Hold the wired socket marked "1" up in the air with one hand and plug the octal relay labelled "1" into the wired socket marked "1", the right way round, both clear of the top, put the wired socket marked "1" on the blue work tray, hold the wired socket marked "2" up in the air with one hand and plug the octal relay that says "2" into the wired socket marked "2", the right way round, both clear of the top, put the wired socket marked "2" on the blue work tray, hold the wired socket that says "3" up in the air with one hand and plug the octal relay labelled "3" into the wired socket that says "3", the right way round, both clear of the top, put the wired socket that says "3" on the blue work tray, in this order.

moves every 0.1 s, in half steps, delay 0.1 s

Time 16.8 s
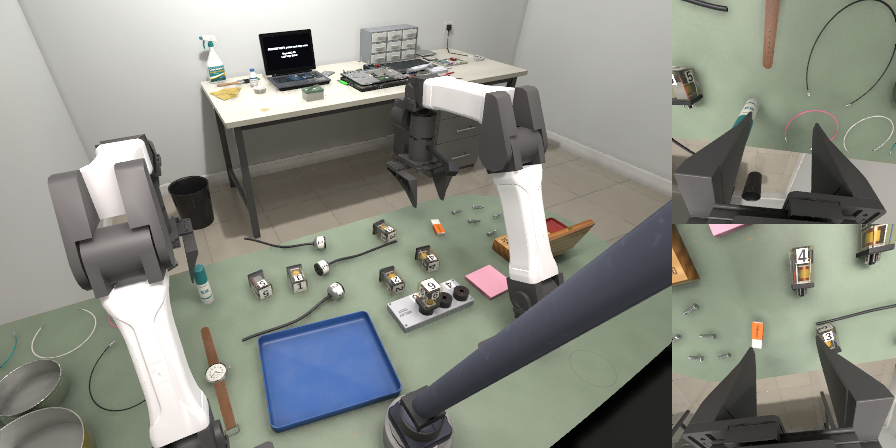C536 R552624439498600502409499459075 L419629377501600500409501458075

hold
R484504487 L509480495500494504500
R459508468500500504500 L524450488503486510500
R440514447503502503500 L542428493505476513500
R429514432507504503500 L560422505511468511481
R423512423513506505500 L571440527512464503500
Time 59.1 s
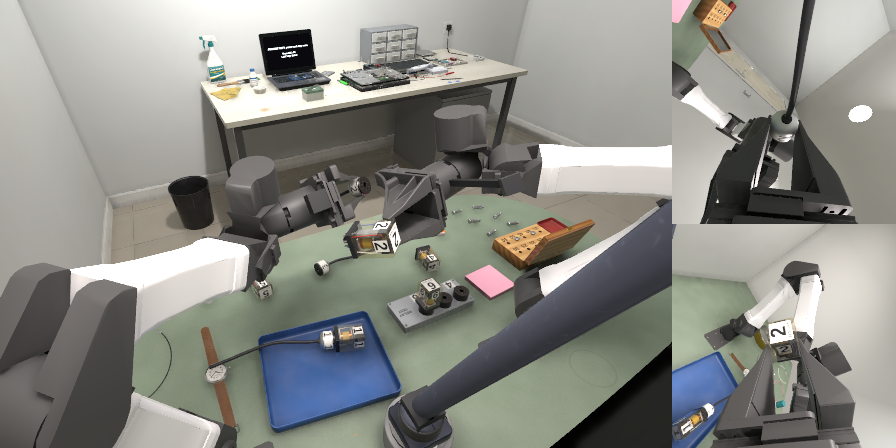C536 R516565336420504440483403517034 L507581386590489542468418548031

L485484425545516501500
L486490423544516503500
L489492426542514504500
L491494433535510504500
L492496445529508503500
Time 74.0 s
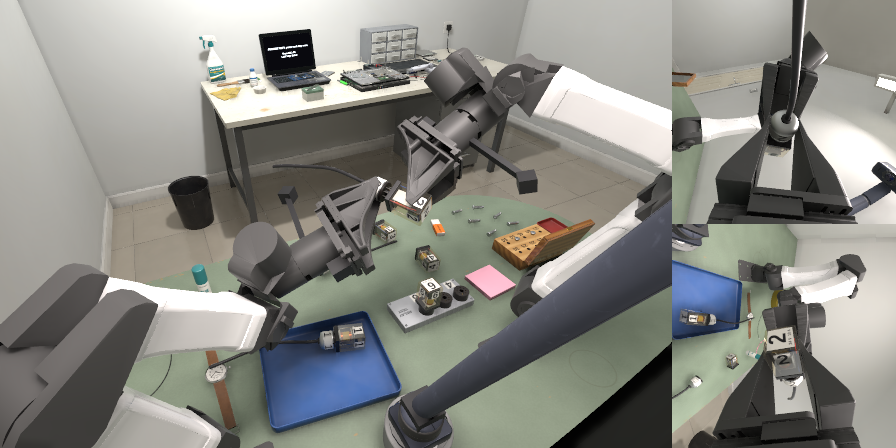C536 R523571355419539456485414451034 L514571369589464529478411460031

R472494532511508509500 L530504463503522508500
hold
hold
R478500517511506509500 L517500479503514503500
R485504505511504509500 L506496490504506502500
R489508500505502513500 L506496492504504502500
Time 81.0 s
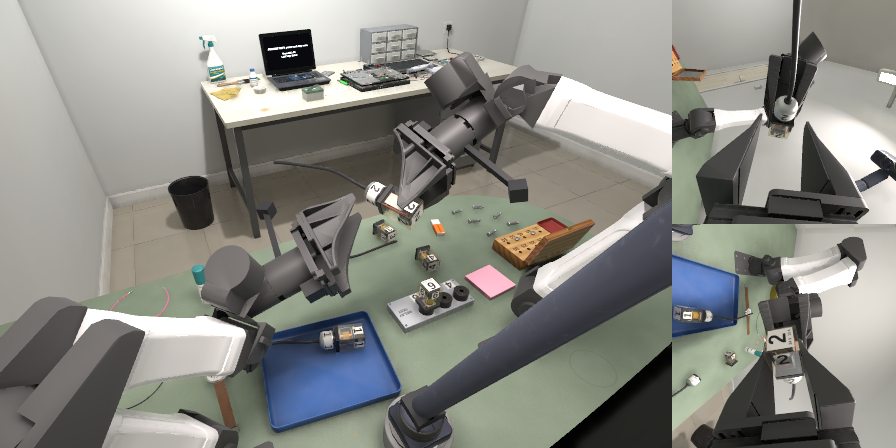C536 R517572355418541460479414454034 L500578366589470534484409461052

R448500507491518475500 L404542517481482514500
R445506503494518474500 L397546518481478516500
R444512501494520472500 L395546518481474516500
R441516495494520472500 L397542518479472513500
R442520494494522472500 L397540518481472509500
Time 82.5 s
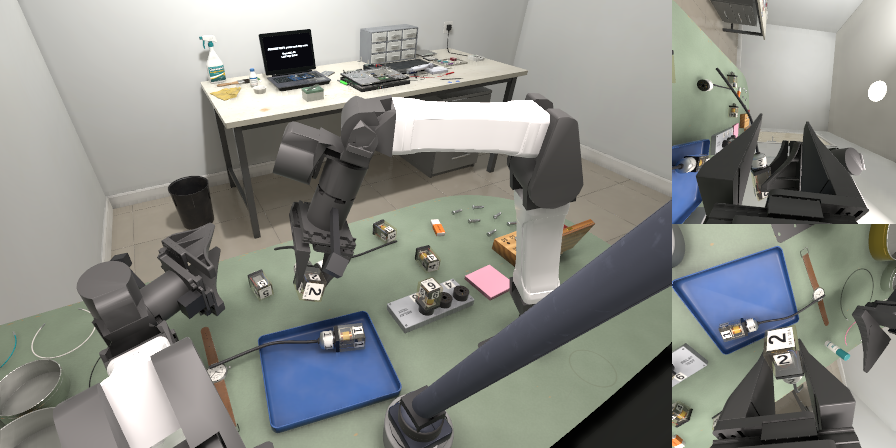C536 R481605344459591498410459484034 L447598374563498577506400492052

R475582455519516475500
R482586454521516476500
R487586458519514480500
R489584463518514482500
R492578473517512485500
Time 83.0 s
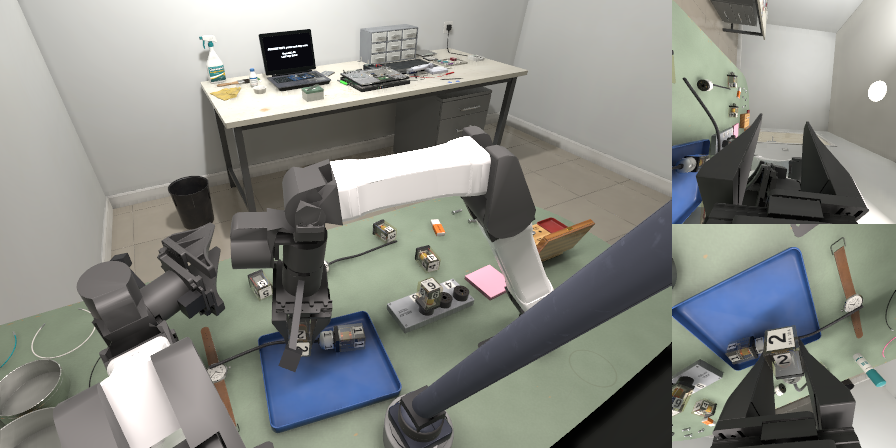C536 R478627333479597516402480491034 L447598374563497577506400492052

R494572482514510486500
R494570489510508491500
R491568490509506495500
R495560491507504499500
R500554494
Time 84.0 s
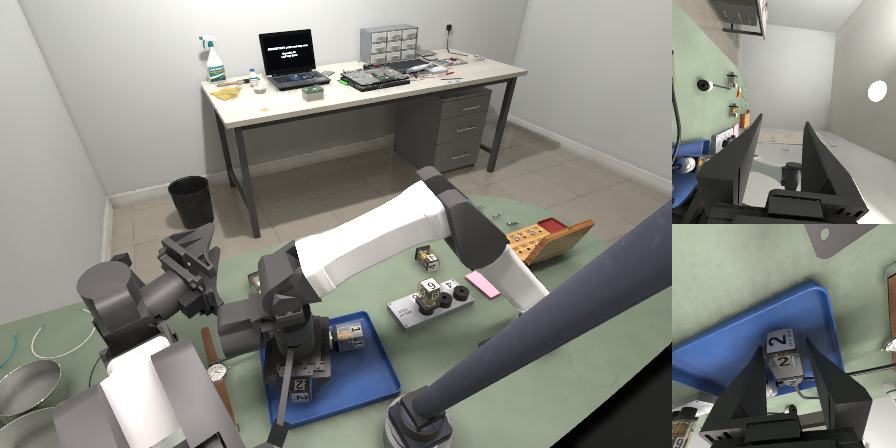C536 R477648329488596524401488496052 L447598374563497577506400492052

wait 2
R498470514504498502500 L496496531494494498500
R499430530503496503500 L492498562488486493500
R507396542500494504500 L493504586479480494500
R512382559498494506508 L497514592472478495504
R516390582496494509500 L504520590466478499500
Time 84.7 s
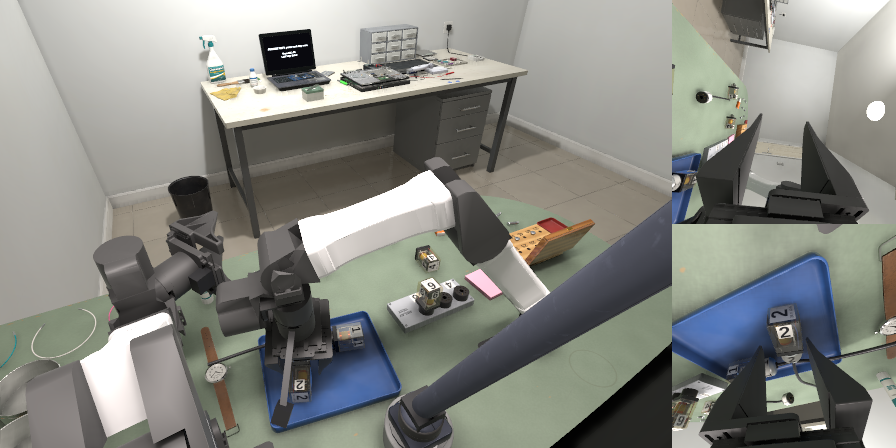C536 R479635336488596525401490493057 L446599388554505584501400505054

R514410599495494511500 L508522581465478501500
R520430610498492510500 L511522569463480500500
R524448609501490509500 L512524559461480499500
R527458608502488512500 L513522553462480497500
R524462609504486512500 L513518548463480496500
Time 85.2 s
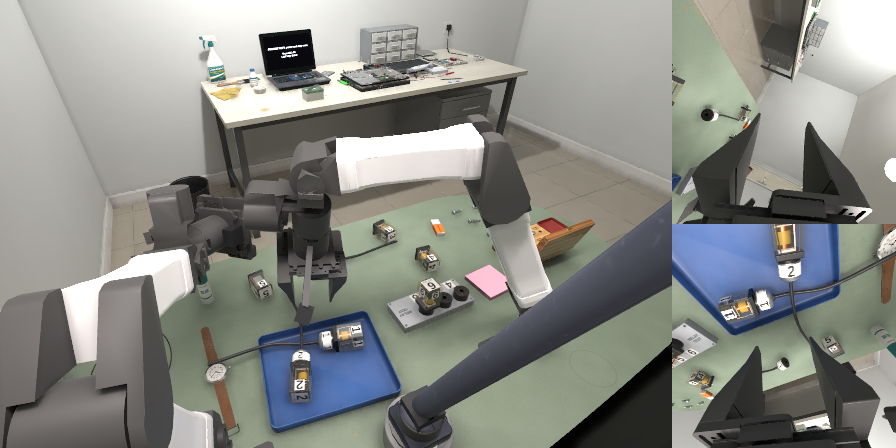C536 R483620363479595524403482487060 L449604405539531587497406535056

R528468611505484513500 L509514541463478496500
R531476614507484514500 L509510536464476494500
R537486615510484513500 L509510530466474495500
R540496614515484511500 L511512526466474495500
R546502610516484509500 L511516520467474497500
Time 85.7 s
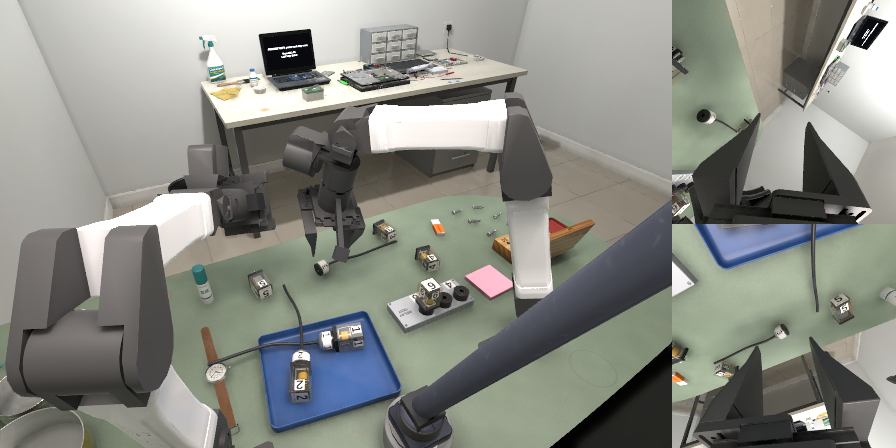C536 R492617392469590529407477473060 L451607413525554580484420558056

R550508605517482507500 L515520517466474499500
R555514603517482505500 L521524513465474501500
R559520600521484502500 L528526511465474501500
R563524599522484500500 L534532507464474503500
R567526595520484498500 L540536508464474503500
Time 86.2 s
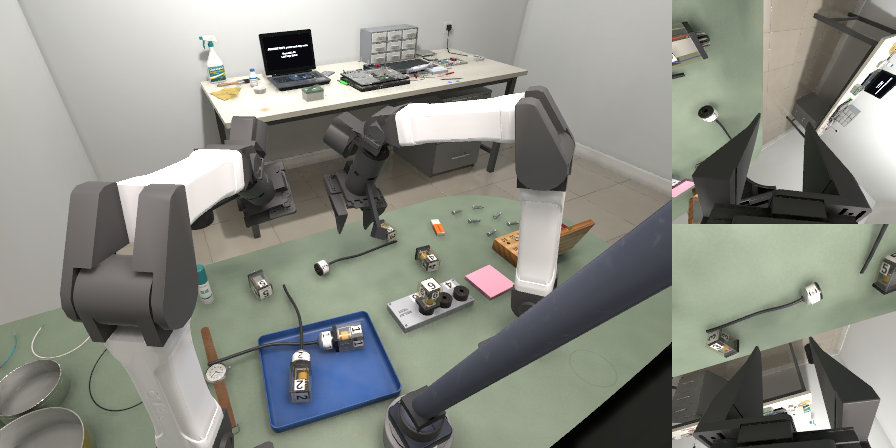C536 R508624421464585539412484455060 L458613416507577564468441574056

R570530587521484496500 L550544505464476503500
R571532581521484496500 L558550502463476500500
R569532569519486495500 L565558499461476499500
R561530557518488494500 L569564496461476499500
R547522539512492496500 L575572490461478499500
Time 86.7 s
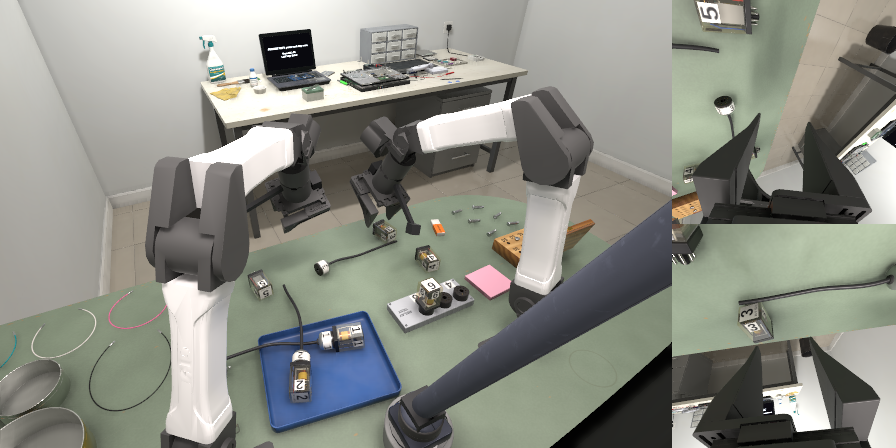C536 R524634438466581547417497444060 L473625416499592539452465581056

R534512527509494499500 L579576482462478497500
R520502515506496500500 L573574476466478499500
L562566471470480499500
R501492503 L548552472475486498500
R499492502 L537540478481490499500
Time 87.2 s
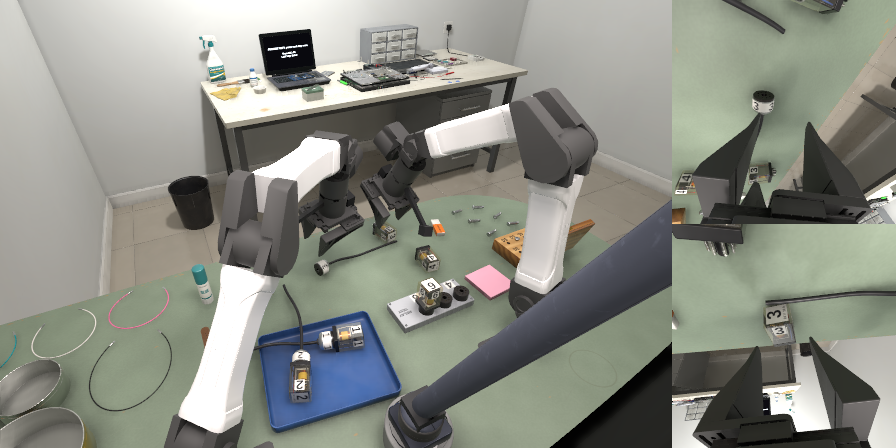C536 R528635440466581548418500443060 L487639412496599516440485578056

L523526486
L514516493494496500500
L509510495
hold
R499496502 L507514494
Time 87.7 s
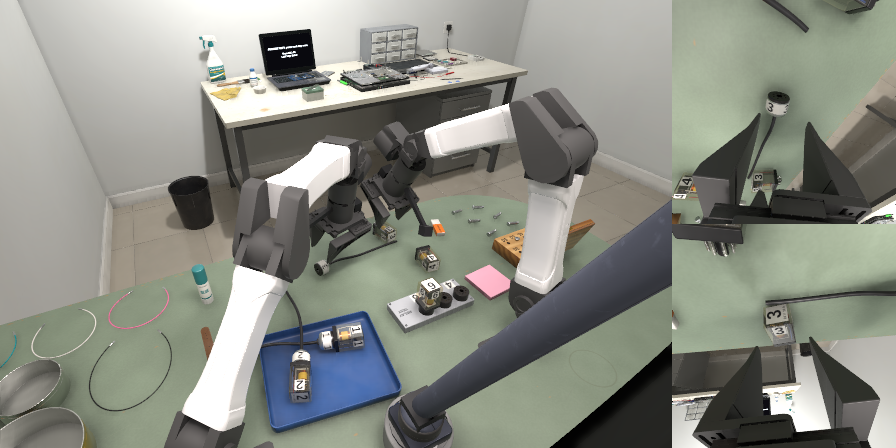C536 R528635440466581548418500443060 L488640411495599514438486577056

R502516505504502502500 L505524498497500501500
R505540509503506499500 L504538502501500503500
R505550509 L503554499498500504500
R504552506500504500500 L502552494
R506546502 L503538499499500502500
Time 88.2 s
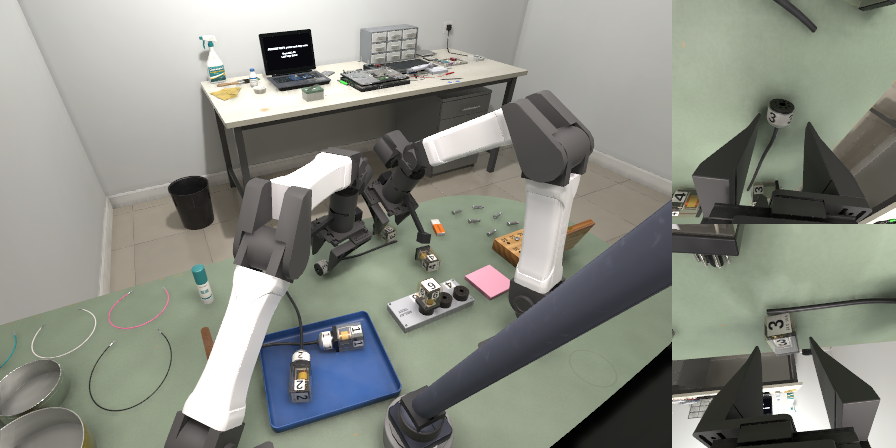C536 R528642442466579551417500444060 L489648411494599514439486578056

R506540500 L503532499
R506528502 L501522498
L501516498
hold
hold
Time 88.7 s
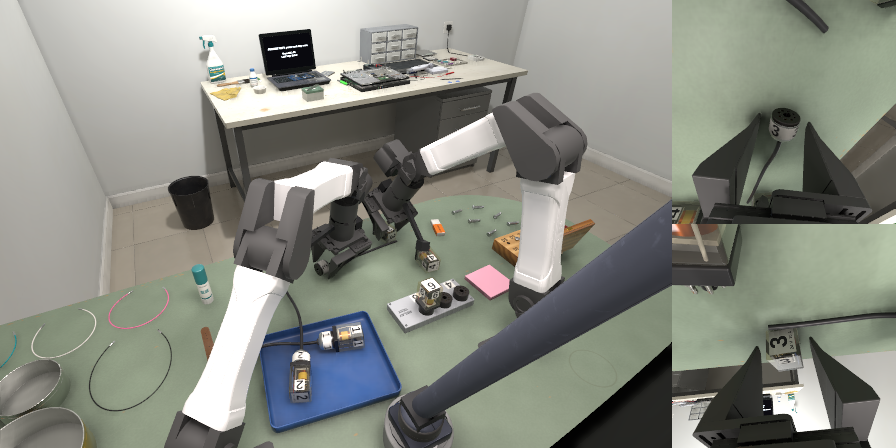C536 R528646442467580551417500445060 L489651411494599513439486578056

R504512500498502499460 L502504501501500503460
R504512500498502499460 L502504501501500503460
R504512500499502497460 L502504501502500501460
R504512500499502497462
hold
L500502500499500502467
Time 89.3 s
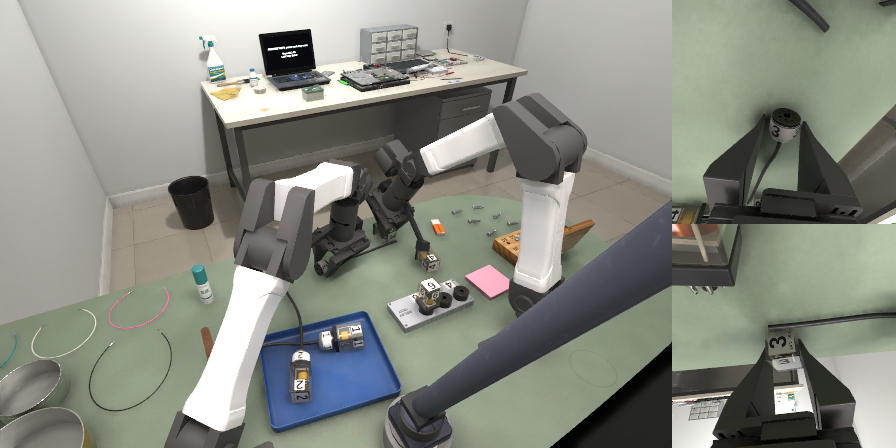C536 R528646442467580551417500445034 L489652411494599514439486578031

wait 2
L504500502502500501500
hold
R497496501503498497500 L490488498500494500500
R484466502512492492500 L469464492496484498500
R473446502520486489500 L452434485493474495500
R460434503531482489500 L440406484497464492500
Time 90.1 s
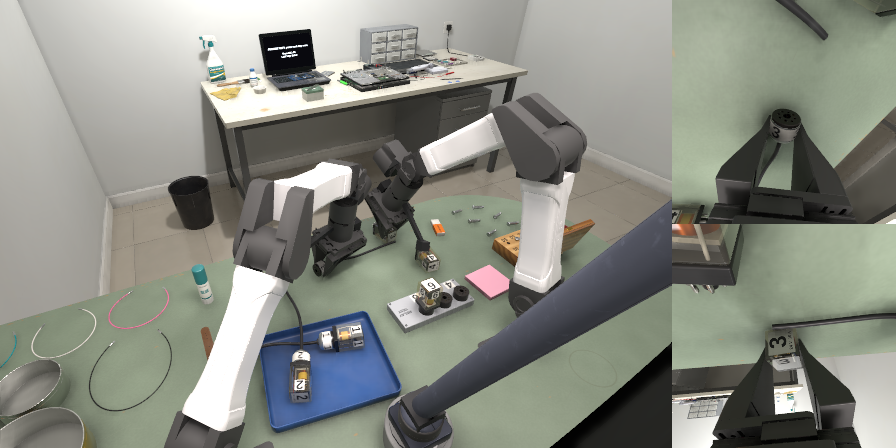C536 R527644441469580551419505442034 L485650409493599509435488575031

R461434501534480490500 L440392488505460489500
R468444493534480490500 L455390494512462486500
R474450489535482488500 L471398503518464482500
R476456484533482488500 L484412513521468480500
R476460479533482488500 L489426515521468480500
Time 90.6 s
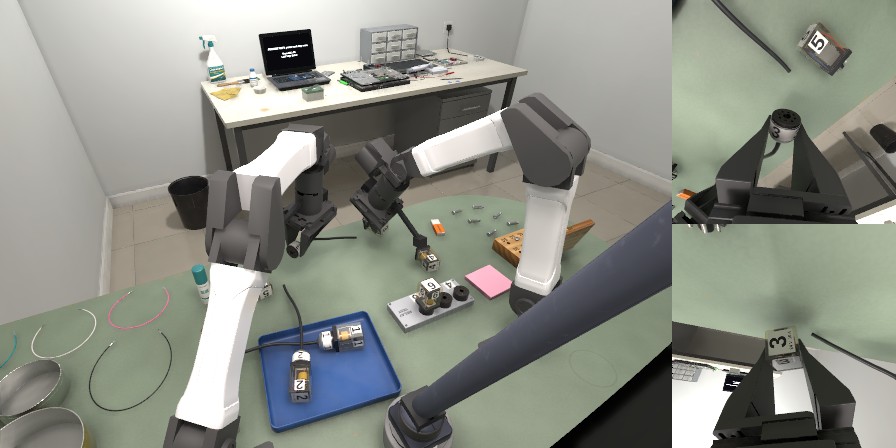C536 R520635437470571564433532433034 L473629408500599513413494549031

R477462478533480488500 L493436512519466480500
R478460474532480490500 L492442510517464479500
R477458471532482490500 L490448509515464480500
R478456469534482490500 L489456506512464481500
R479456466533482492500 L489460506511464483500
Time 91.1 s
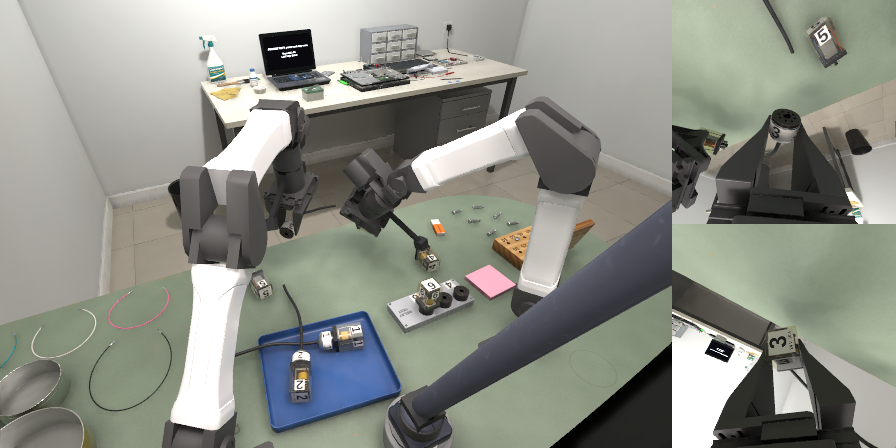C536 R515630429468561572448553433034 L471621410508597522403502525031

R483456463533482492500 L491464505509462482500
R482456460532482491500 L492466503507462483500
R483456456532482491500 L491468501507462483500
R486458451533482494500 L491468501507462483500
R488458450533482494500 L492468499505462483500
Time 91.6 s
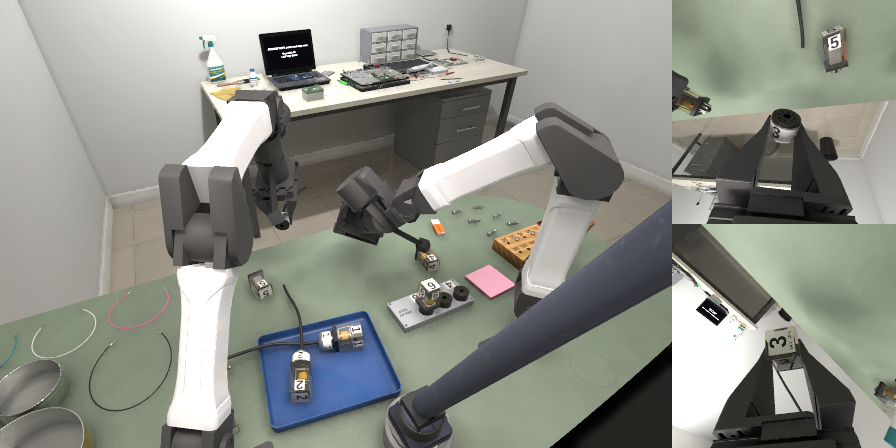C536 R512624418462548579467573440034 L468616410511595528401513494031

R487458447531484493500 L494470500504462484500
R487456447531484493500 L496474498504462484500
R489458448528484494500 L501474498502462484500
R487460458526486495500 L501476498502462484500
R479462468521490496500 L501478498502462486500
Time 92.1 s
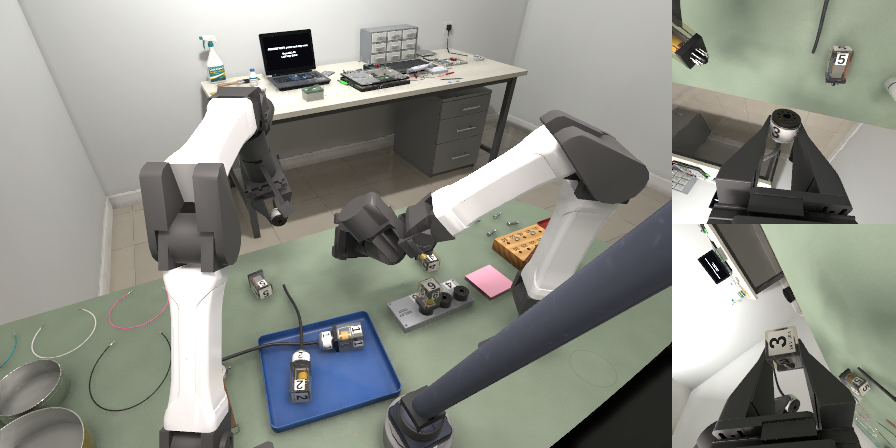C536 R509618405455534582484588455034 L467613410512594531410524464031

R477466478516494498500 L502478494500462485500
R481474488510498502500 L506478496500462485500
R483478495507500505500 L506482496500460485500
R486480498 L508486497499460487500
L510486497498462488500
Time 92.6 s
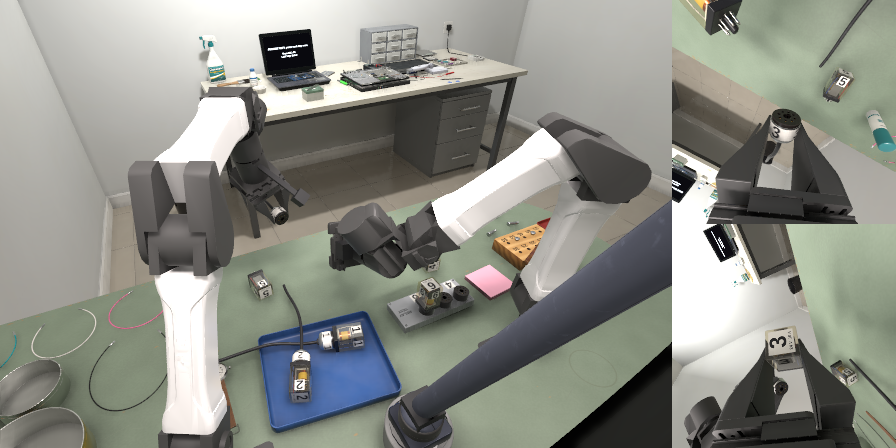C536 R506615401452530582491592461034 L468612408512595530429530436031

L512486496497462490500
L513488495497462490500
L516492492497462490500
L523494490497462490500
L526496489497462492500
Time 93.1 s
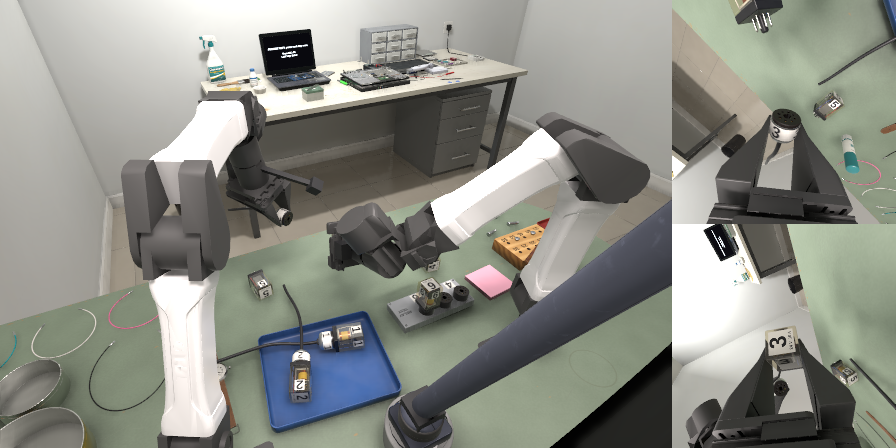C536 R506615401452530582491592461034 L472612406511595528455530416031

L526498489495462491500
L525500486495462491500
L524502484496462494500
L524502484497468497500
L521498487499474497500
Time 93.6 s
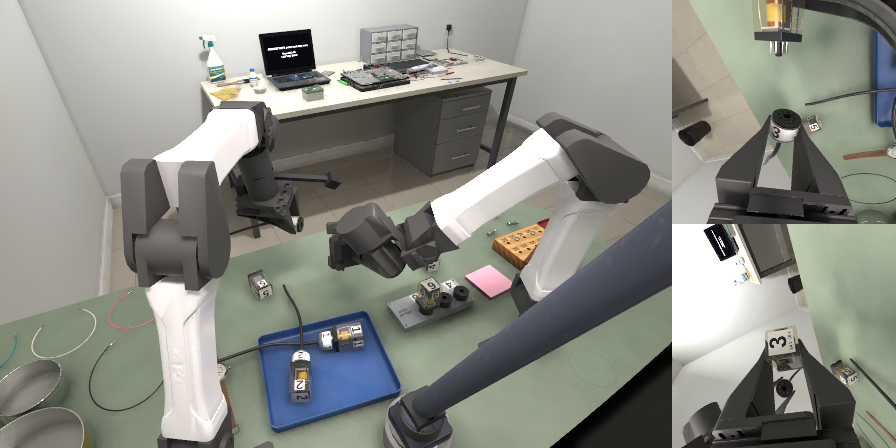C536 R506615401452530582491592461034 L478615403510597523486524404031

L516498492501480498500
L510494496503486499500
L504492500
hold
L500490500504498502500
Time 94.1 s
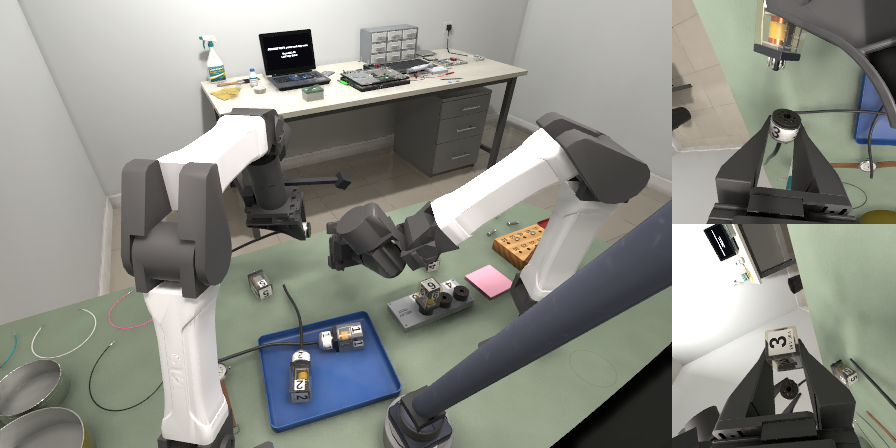C536 R506615401452530582491592461034 L481616401509597521498521402031

hold
hold
hold
hold
R480474481507502503500
R468464461513504499500
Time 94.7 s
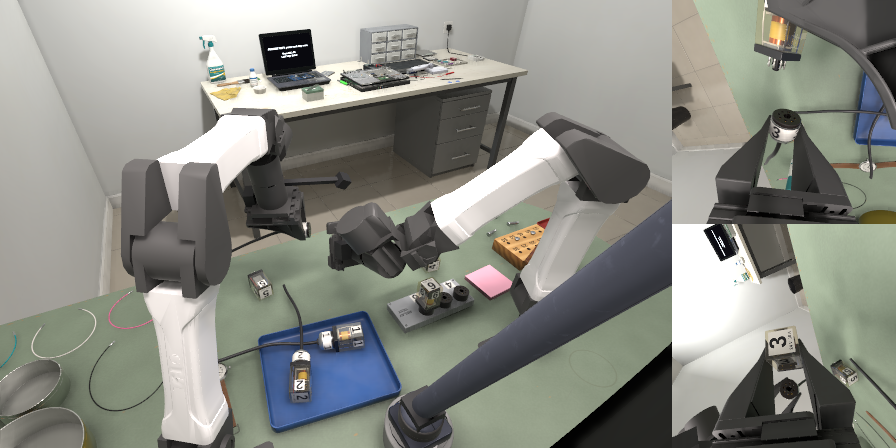C536 R506615401452530583491592462034 L481616401509597521498521402031

R465462458513504499500
R472466469513506501500
R476474486507504503500
R476482495505502504500
R482486497502500505500
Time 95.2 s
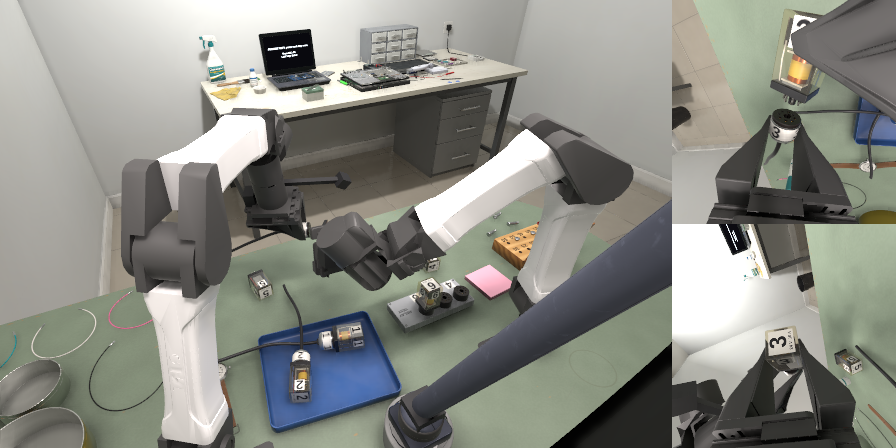C536 R499610394454525585492594468034 L481616401509597521498521402031

hold
hold
R487486501502504505500 L500492500
R483486504 L500494500503500499500
R480488501 L502494501
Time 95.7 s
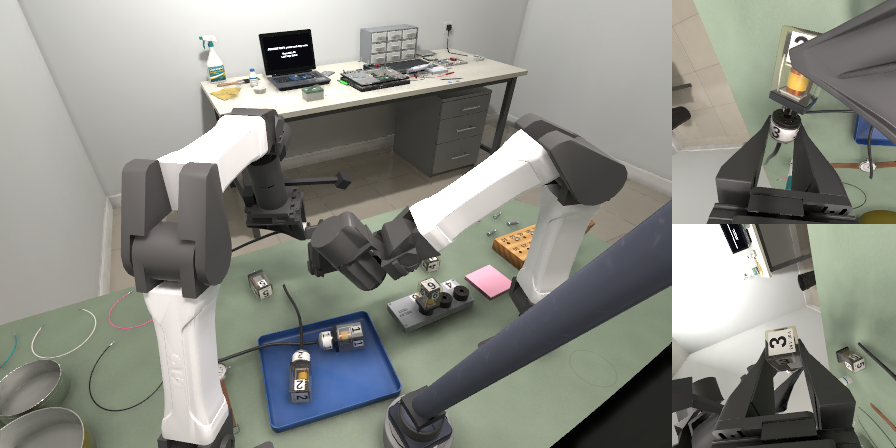C536 R497609394454524586491594469034 L481616401509597521498521402031

R480490501 L506492500503502499500
R484494502500500504500 L506492500
R488496502500498504500 L511492500502502494500
R492494499505498504500 L513492499
R492494494507498503500
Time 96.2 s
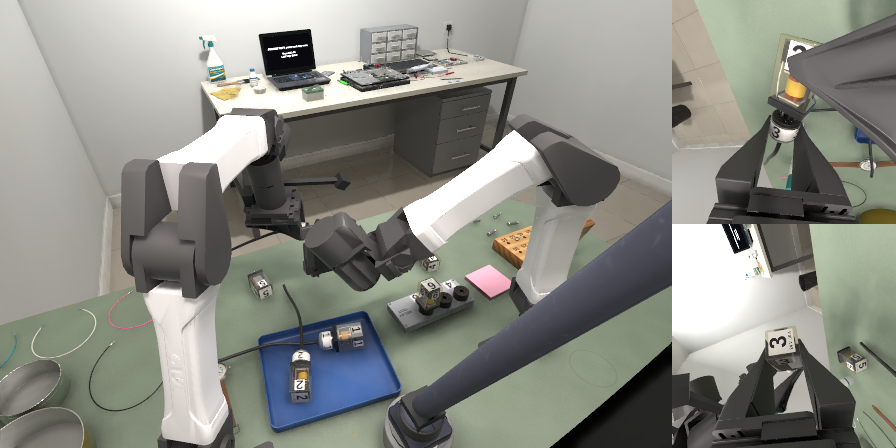C536 R496609394454523586492595471034 L480616401508597521498521402031

R488492487500498504500 L516492498
R484494481489496506500
R483500484484496507500 L518492499501504492500
R483506493484496507500
R488508502496498505500 L518490499
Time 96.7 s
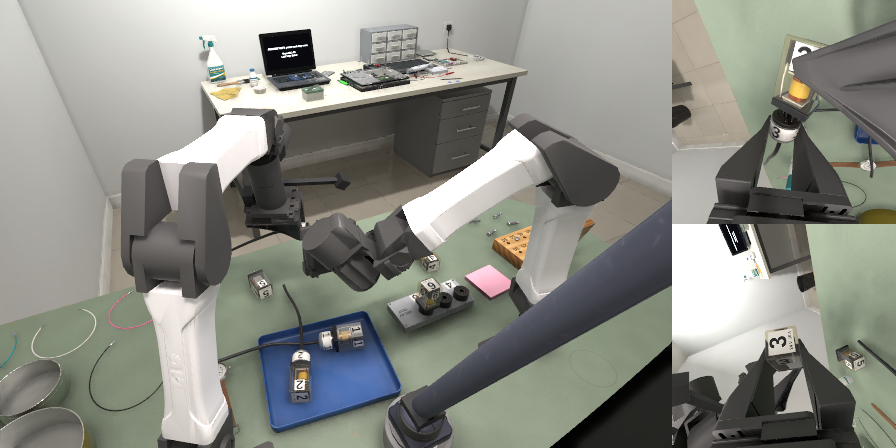C536 R496610393455526585491594466034 L481616401508597521498521402031

R489504506505498504500 L522488498502504490500
R476496496503492510500 L538482498502508484500
R459492483494486515500 L554478496502510479500
R457492483489488517500 L556476495502510479500
hold
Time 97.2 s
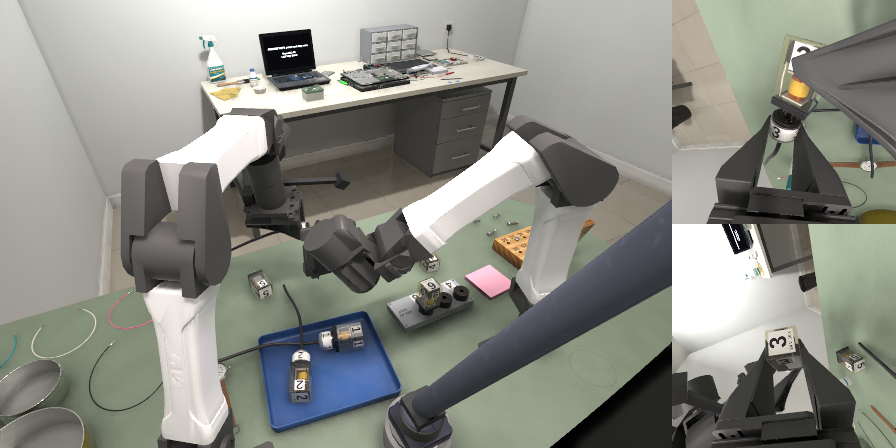C536 R495610393454524586491595469034 L481616401509597521498521402031

R461492484489488515500
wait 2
R471482497493490512500 L533484498502506486500
R478474506495492511500 L513488501502502494500
R482478506500494511500 L511488500
R487484505501494509500 L513488501
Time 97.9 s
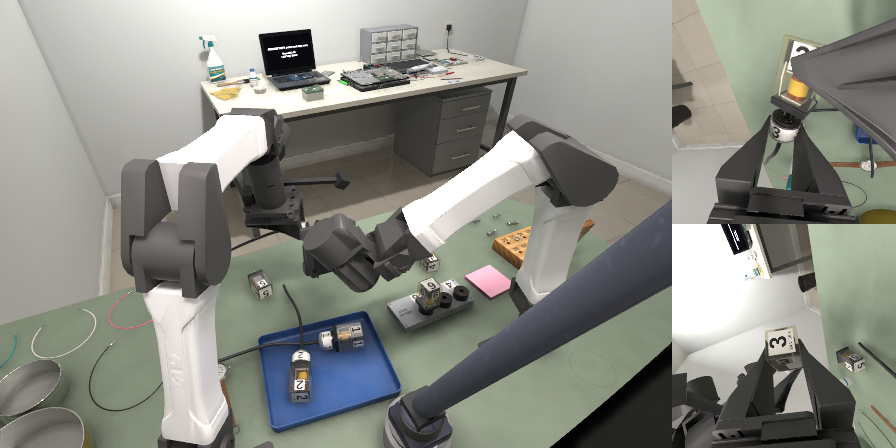C536 R496609395455523586492595470034 L480616401507597521498521402031

R487484505494494510500 L515488500501502492500
R483480504484494513500
R490480498491496511500
R497484492502500505500
R499488487511500505500 L513490499
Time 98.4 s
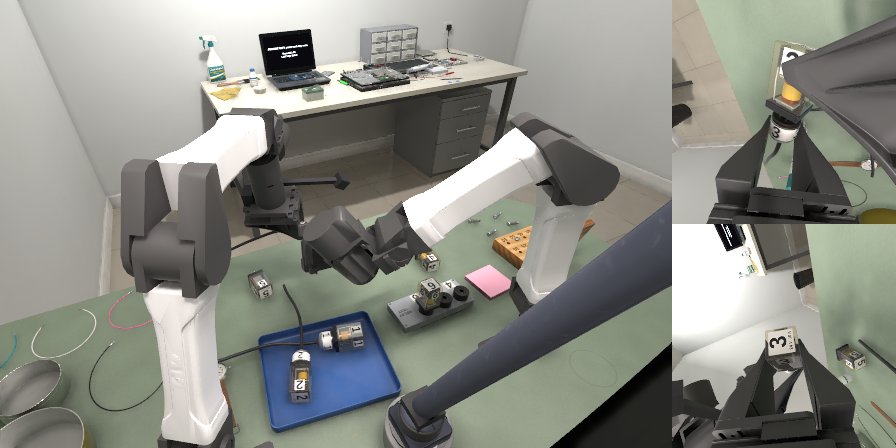C536 R494609395452526584493594467034 L480616401508597521498521402031

R498494484513502505500 L513490501
R489500485503500508500
R483502489491498507500
R484494496486494507500
R488486504486494507500
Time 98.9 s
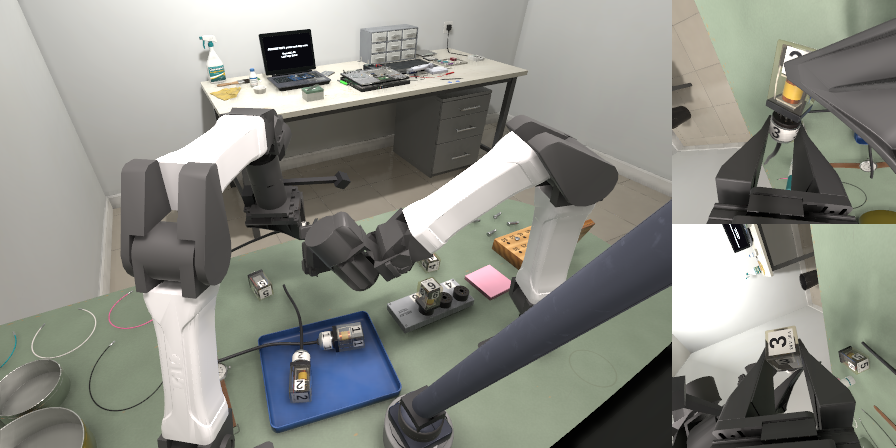C536 R495609394454524585490594468034 L481616401509597521498521402031

R494482504495494507500 L510492502
R496480500504496506500 L514490502502502494500
R480486490501492509500 L528486501503506488500
R468492483494490515500 L544482499503510482500
R465494481 L546480497
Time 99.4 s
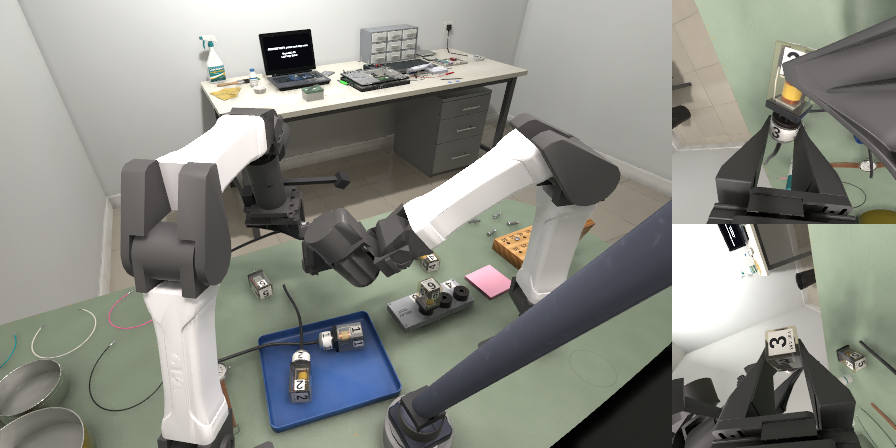C536 R495609395452525584492594468034 L481616401509597521498521402031

R466492482492490514500
L546482497503510482500
hold
hold
R451496471487482521500 L572468493503514467500
R436498461482474527500 L597454486504518452500
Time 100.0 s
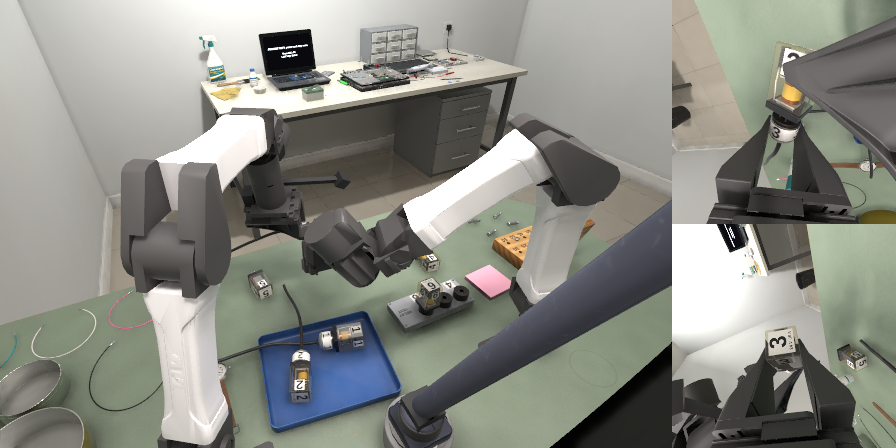C536 R494609394452525584491594467034 L481616401510597521498521402031

R422484457480462533500 L617450479502528447500
R408470451479450537500 L638448470502538447500
R391462440474448537500 L659444466501540444500
R372460426468452541500 L681436464501538440500
R360466410462452545500 L696422464504538428500
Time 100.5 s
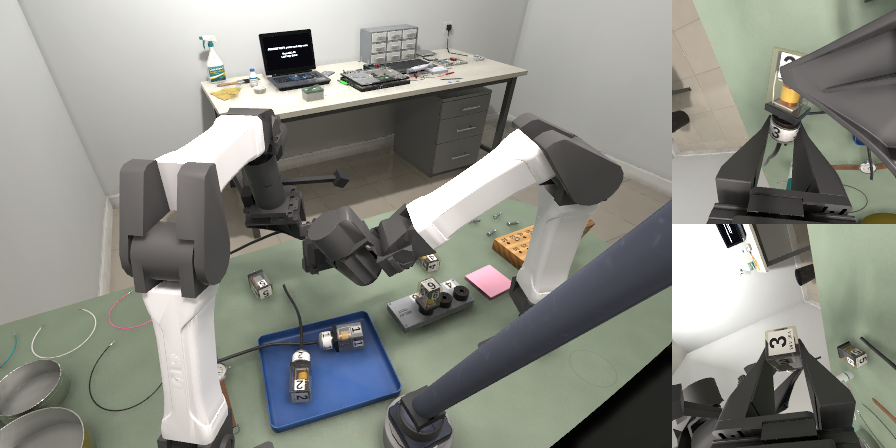C536 R493608395450525583491594467034 L483615400513597520498521402031

R349474399457448552500 L707406464506538416500
R348476397459436559500 L710396456507546408500
R350472397460424561500 L711390448507552403500
R354460403464420561500 L712396442506558407500
R358448409468420558500 L715404439503558413500
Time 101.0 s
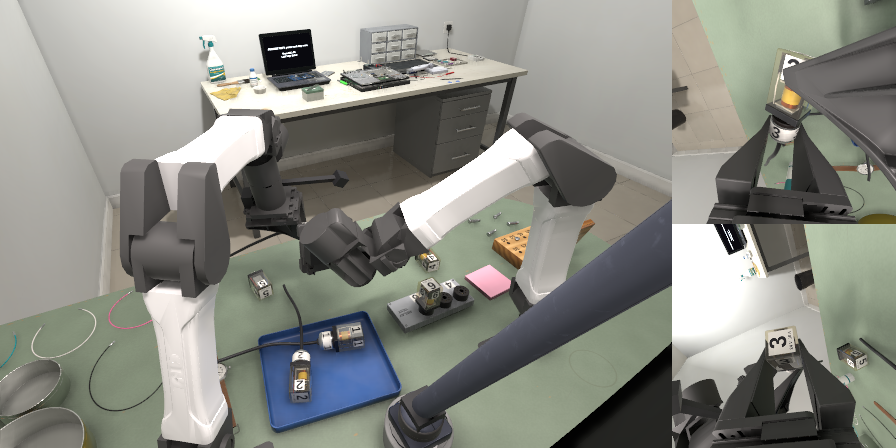C536 R492608394449524583489594467034 L483616400515597519497519402031

R354448408465430555500 L717408444501552418500
R349450404462438551500 L721408450502546421500
R349456399462440551500 L720402454504544415500
R344464395460438555500 L714396452505544409500
R343460397458432561500 L715396450506548407500
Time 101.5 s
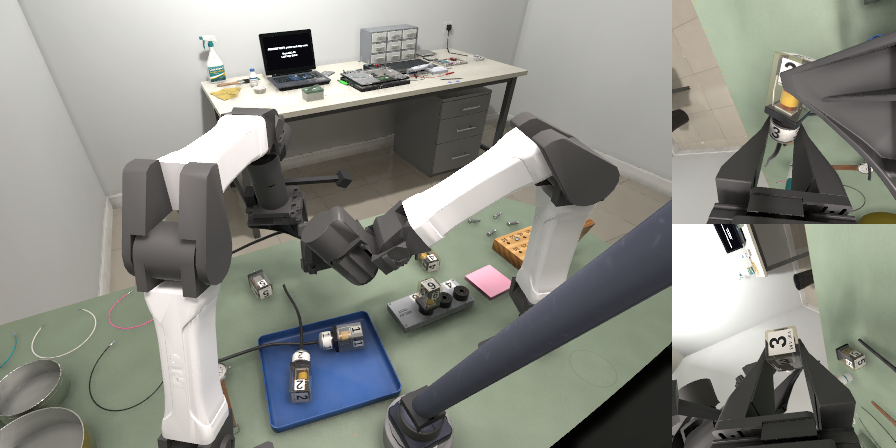C536 R493608394451525584490594467034 L484615400514597519497520402031

R344452400460426561500 L716398448506552407500
R344450400462424562500 L714398447506552407500
R346450400
hold
hold
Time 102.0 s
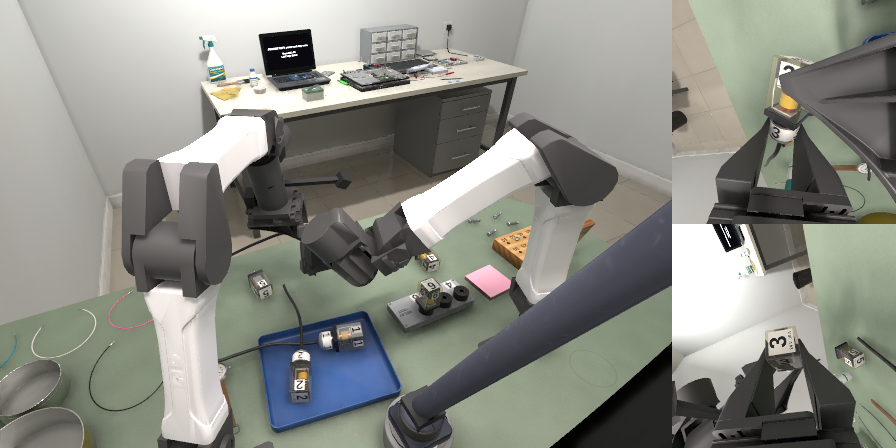C536 R493609394451525583492594466034 L483616400513597519497519402031

hold
R369460418466440551500 L686410457505542420500
R388470435473450541500 L654428466503534434500
R414478452479462530500 L621444474503526450500
R438482468486474523500 L589460484503518462500
R466486484494486515500 L553476492503512477500
R488488497500496506500 L520488498502504490500
R498488504503500503500 L507492499502502496500
R504488506506502502500 L494496500502500501500
R517486511510506496500 L472502499501496509500
R532484517514512493500 L452508500499492517500
R534482516515514491500 L451508497499492519500
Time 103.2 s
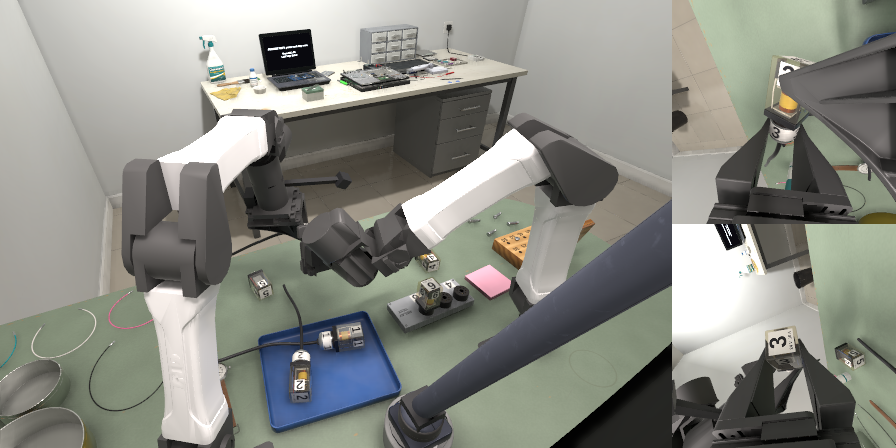C536 R494609395452526584491594466034 L481617400511598519498520402031

hold
L453508498
hold
R526476515515512495500 L458506498
R512480507508506501500 L479502498499496508500
R498484499502502505500 L499498497500500500521
R498486499500500506500 L503496497501502498500
L501498498
hold
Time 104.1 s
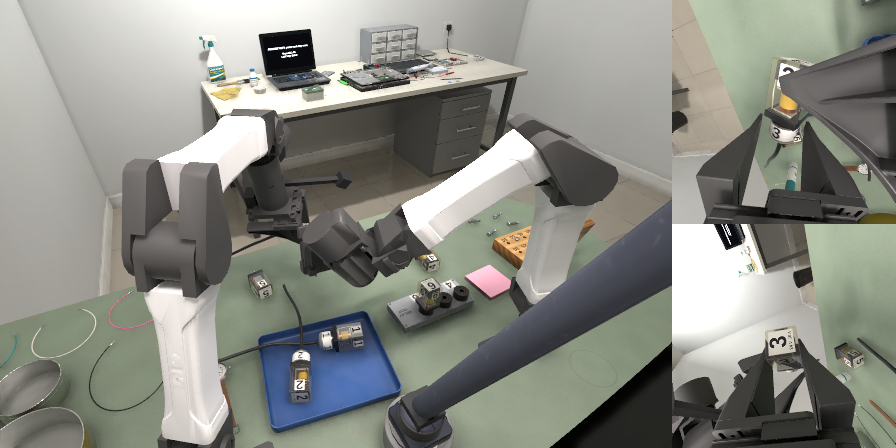C536 R493610394451527583492594466034 L482616400512597519498520402052

R502486501 L496496498
L493480497502500501500
L488462493
L481448492
R504486502 L473448493504502502500
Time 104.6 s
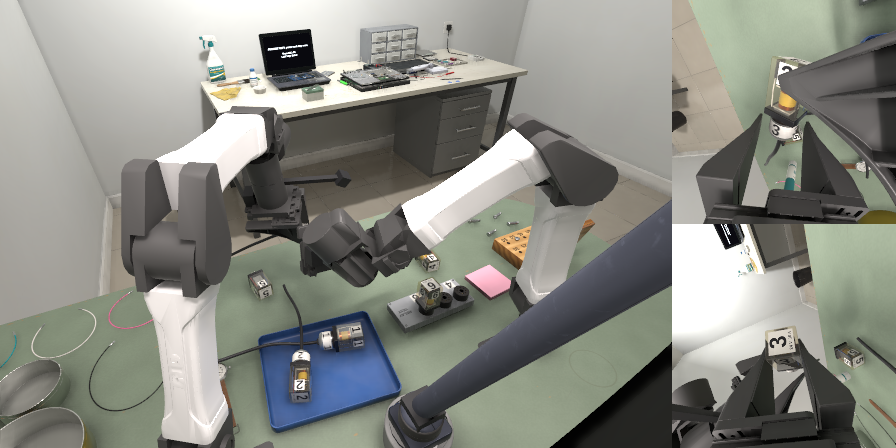C536 R493610394451527583493594466034 L480612399512598519498519402052

R522486500492498503500 L460466492504510506500
R539486499481494503500 L447484487506520511500
R545488490472490506500 L435494480507528514500
R540490482466488510500 L426496470509532515500
R526490469463486511500 L419498465508536516500
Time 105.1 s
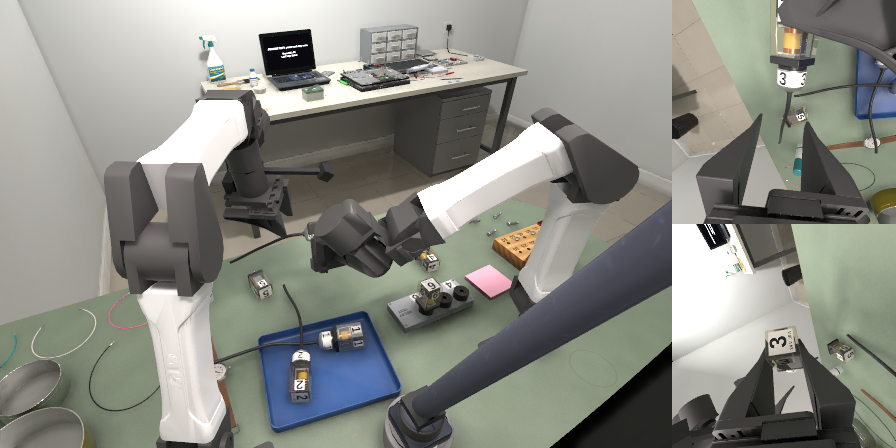C536 R499609392446537576494588453034 L469610397508598520483521404052

R513488464462488513500 L417500464508536518500
R503488460462488513500 L415502470508536518500
R497482455462488515500 L413504471508536516500
R494476450461486516500 L416504472508536516500
R492474447461486516500 L423504473507534516500
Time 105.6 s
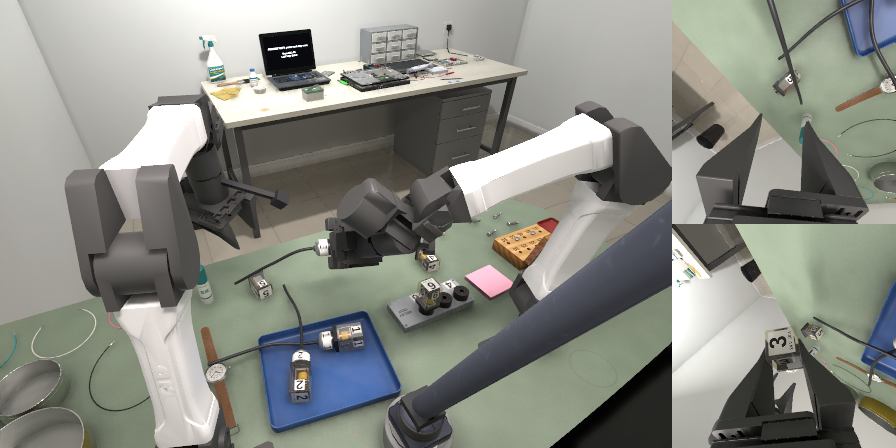C536 R501611382436555553498569427034 L450611389503597523452521415052

R490476440462486515500 L438502477507528514500
R491478432461486510500 L452500480506522511500
R498478426462484508500 L469498485505514509500
R502476425460482507500 L480496492504508506500
R510484422462478504500 L489496495
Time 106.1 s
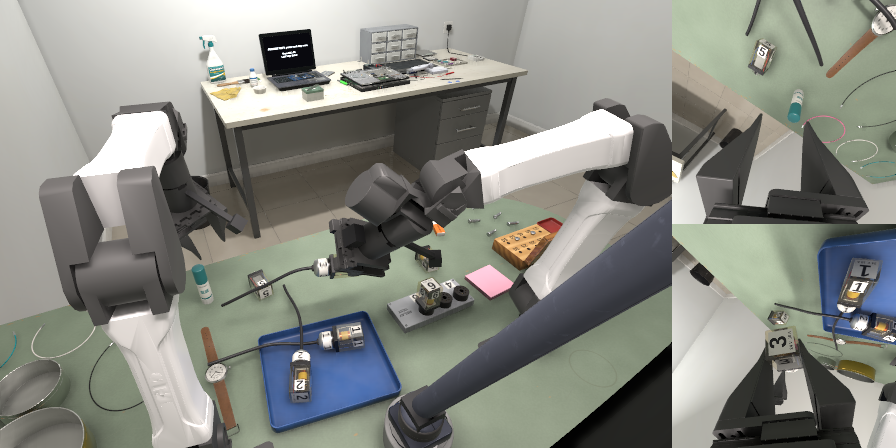C536 R500611367428565526506542410034 L438613385499597525435519426052

R514496419466476499500 L493496497504502502500
R514506413468474498500
R513518417472474499500
R515548426477476493500
R512574438484480487500
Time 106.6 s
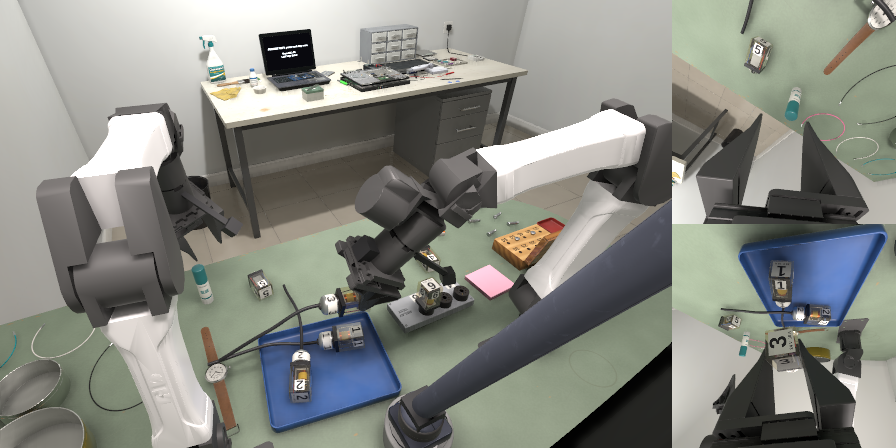C536 R503616347430571493527517405034 L437613384499597525434518427052

R502580453488486487500
R493578465491492490500
R492570473492496493500
R494562478492498494500
R494552482493498495500
